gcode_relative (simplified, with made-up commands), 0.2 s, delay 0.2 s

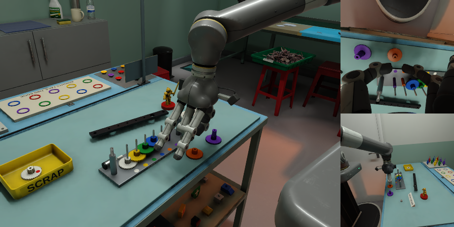R 477 24 76, -2 9 -100, -26 96 9, 21, tips 0 -23 158, 30 124 158, 0 21 160, -30 123 159. Base. Camera 34 471 493, 68 -55 -49, -62 -79 3

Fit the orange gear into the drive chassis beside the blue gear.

G91 G1 X0.2 Y-0.5 Z-1.3 A0.3 B0.0 C0.4 S20.5
